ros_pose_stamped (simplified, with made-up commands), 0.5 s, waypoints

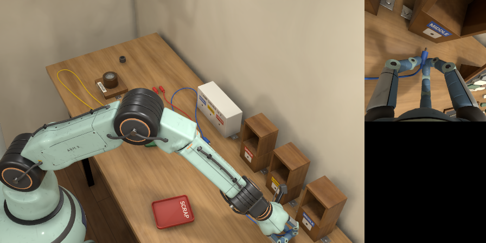R 570 -427 43, 53 -28 -80, -20 -96 21, 5, tips 0 -17 145, 6 4 146, -4 5 142. Base. Camera -18 -844 1155, 35 62 -71, 87 -49 -1
pose: {position: {x: 0.5704, y: -0.4274, z: 0.0435}, orientation: {x: 0.946, y: -0.066, z: 0.289, w: 0.130}}
gripper: {position: 0.0045}
thumb: {thumb_x: 0.0000, thumb_y: -0.0173, thumb_z: 0.1449}
index: {index_x: 0.0058, index_y: 0.0043, index_z: 0.1459}
middle: {middle_x: -0.0040, middle_y: 0.0048, middle_z: 0.1421}
base: {forward: 0.0000, left: 0.0000, turn_left: 0.000}

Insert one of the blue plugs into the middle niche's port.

pose: {position: {x: 0.5958, y: -0.4313, z: 0.0479}, orientation: {x: 0.941, y: -0.058, z: 0.309, w: 0.128}}
gripper: {position: 0.0182}
thumb: {thumb_x: 0.0000, thumb_y: 0.0052, thumb_z: 0.1326}
index: {index_x: -0.0224, index_y: -0.0147, index_z: 0.1197}
middle: {middle_x: 0.0161, middle_y: -0.0091, middle_z: 0.1240}
base: {forward: -0.0001, left: 0.0001, turn_left: 0.000}
